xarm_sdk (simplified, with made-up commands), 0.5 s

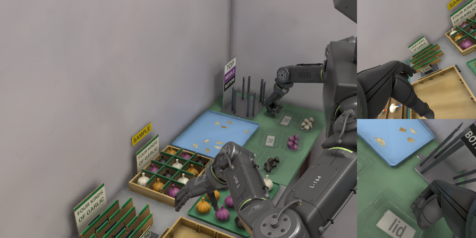R 250 -650 12, -33 9 -94, 91 -24 -34, 0, tips 17 37 67, 14 40 105, 5 36 63, -8 34 56, -19 33 50. L 437 180 198, 0 0 -100, -100 0 0, 81, tips 13 10 103, 18 -89 104, 3 -90 105, -11 -90 102, -24 -88 86. Base. Camera 264 1099 1033, 20 -83 -52, -98 -22 -3
right.set_servo_cartesian([250.1, -650.3, 12.2, -160.1, -0.3, 74.8])
right.set_gripper_position(0)
right.move_thumb(17.4, 36.9, 67.4)
right.move_index(14.5, 40.0, 104.6)
right.move_middle(4.9, 36.3, 62.8)
right.move_ring(-8.1, 33.9, 55.6)
right.move_little(-18.9, 32.9, 49.8)
left.set_servo_cartesian([436.7, 180.0, 198.3, 179.9, 0.0, -90.0])
left.set_gripper_position(850)
left.move_thumb(12.7, 10.3, 103.3)
left.move_index(17.7, -89.0, 104.3)
left.move_middle(3.4, -89.5, 105.2)
left.move_ring(-10.5, -90.1, 102.1)
left.move_little(-23.6, -87.9, 85.7)
base.move(0.0, 0.0, 0.0)

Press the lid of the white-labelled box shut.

right.set_servo_cartesian([244.3, -648.4, 39.6, -160.1, -0.2, 74.8])
right.move_thumb(17.3, 36.8, 67.2)
right.move_index(14.6, 40.1, 104.2)
right.move_middle(5.2, 36.6, 63.0)
right.move_ring(-8.2, 33.9, 55.6)
left.set_servo_cartesian([436.4, 180.1, 198.4, 179.9, 0.0, -90.0])
